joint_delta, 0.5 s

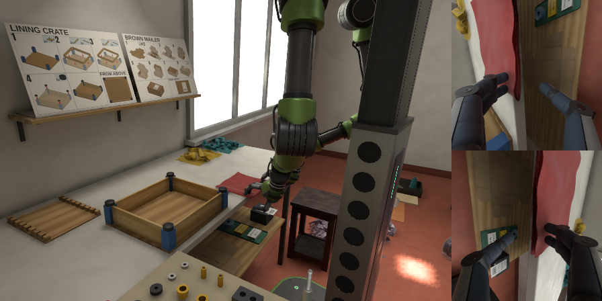R joints -37 -27 90 -4 -54 17, 323 -83 -13, 72 28 -64, 59 24 77, 49, tips 0 -30 146, 12 37 147, -12 37 147. L joints -57 -25 90 -10 -59 59, 297 77 -14, 77 -4 -64, -64 3 -77, 50, tips 0 30 146, 12 -37 147, -12 -38 147. Torso joints 759. Base. Camera -310 979 553, 61 -73 -31, -76 -65 2

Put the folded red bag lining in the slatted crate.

R505501512503484493482t500513500i500496499m500491500 L516499512505488480485t500487500i500507500m500505500 B500500500
